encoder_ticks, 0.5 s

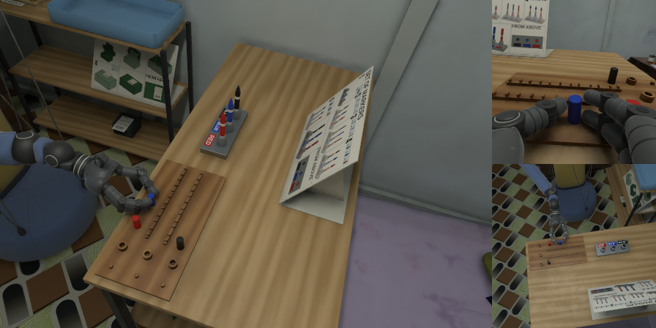R joints -3 21 -30 97 28 -18 108, 790 -211 38, 96 -2 -26, -2 -100 0, 21, tips 0 -21 177, 15 22 179, -15 22 178. Torso joints 877. Base. Camera 1149 -723 886, -12 64 -76, 96 28 8
2017,2286,1702,3147,2365,1844,3280,21,0,-21,177,15,22,179,-15,22,178,877,0,0,2048

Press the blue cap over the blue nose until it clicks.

2018,2285,1702,3145,2364,1845,3280,0,0,-1,169,15,5,173,-15,6,173,877,0,0,2048
